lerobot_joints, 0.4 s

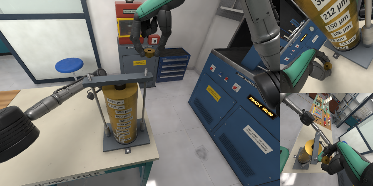R joints 84 40 -38 107 97 -98 -2, 427 -96 1182, -1 0 -100, 37 93 0, 22, tips 14 25 124, 23 61 125, 5 63 125, -10 43 56, -22 41 51. L joints 74 12 -75 49 105 -77 -86, 535 -9 816, 0 -2 -100, 42 91 -2, 22, tips 15 -29 124, 24 -66 126, 6 -65 125, -10 -40 60, -21 -40 54. Torso joints 252. Base. Camera 136 -16 1310, 72 -15 -68, -18 -98 2
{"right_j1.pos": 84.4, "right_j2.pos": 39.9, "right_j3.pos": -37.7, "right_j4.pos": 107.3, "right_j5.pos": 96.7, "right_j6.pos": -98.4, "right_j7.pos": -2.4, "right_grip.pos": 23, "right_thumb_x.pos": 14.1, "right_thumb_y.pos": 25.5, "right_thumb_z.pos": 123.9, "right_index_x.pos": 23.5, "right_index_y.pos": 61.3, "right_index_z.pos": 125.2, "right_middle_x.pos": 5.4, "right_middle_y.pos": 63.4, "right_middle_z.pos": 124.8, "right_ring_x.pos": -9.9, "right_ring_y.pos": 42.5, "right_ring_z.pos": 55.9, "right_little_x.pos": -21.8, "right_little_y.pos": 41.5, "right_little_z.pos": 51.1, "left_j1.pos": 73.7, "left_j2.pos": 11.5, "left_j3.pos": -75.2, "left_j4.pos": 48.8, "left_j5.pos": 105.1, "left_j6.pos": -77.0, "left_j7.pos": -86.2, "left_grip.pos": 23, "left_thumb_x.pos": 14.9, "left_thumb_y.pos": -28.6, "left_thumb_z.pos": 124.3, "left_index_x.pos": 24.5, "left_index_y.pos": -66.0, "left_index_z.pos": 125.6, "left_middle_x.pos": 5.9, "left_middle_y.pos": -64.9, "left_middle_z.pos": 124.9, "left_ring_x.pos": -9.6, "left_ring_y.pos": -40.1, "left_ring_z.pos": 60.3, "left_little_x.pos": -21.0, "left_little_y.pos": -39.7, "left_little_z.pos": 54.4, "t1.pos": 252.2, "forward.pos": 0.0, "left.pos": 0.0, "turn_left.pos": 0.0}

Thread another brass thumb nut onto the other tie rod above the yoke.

{"right_j1.pos": 84.5, "right_j2.pos": 39.8, "right_j3.pos": -37.7, "right_j4.pos": 107.3, "right_j5.pos": 96.7, "right_j6.pos": -98.4, "right_j7.pos": -2.3, "right_grip.pos": 8, "right_thumb_x.pos": 15.2, "right_thumb_y.pos": 44.6, "right_thumb_z.pos": 118.9, "right_index_x.pos": 21.9, "right_index_y.pos": 52.5, "right_index_z.pos": 122.3, "right_middle_x.pos": 5.4, "right_middle_y.pos": 54.0, "right_middle_z.pos": 120.8, "right_ring_x.pos": -10.1, "right_ring_y.pos": 42.7, "right_ring_z.pos": 55.7, "right_little_x.pos": -21.1, "right_little_y.pos": 40.6, "right_little_z.pos": 51.8, "left_j1.pos": 74.1, "left_j2.pos": 12.4, "left_j3.pos": -74.9, "left_j4.pos": 50.6, "left_j5.pos": 105.1, "left_j6.pos": -77.4, "left_j7.pos": -84.9, "left_grip.pos": 7, "left_thumb_x.pos": 16.9, "left_thumb_y.pos": -45.2, "left_thumb_z.pos": 119.4, "left_index_x.pos": 22.7, "left_index_y.pos": -56.6, "left_index_z.pos": 123.0, "left_middle_x.pos": 5.8, "left_middle_y.pos": -58.4, "left_middle_z.pos": 122.6, "left_ring_x.pos": -9.6, "left_ring_y.pos": -40.7, "left_ring_z.pos": 57.7, "left_little_x.pos": -21.1, "left_little_y.pos": -40.8, "left_little_z.pos": 51.6, "t1.pos": 252.2, "forward.pos": 0.0, "left.pos": 0.0, "turn_left.pos": 0.0}
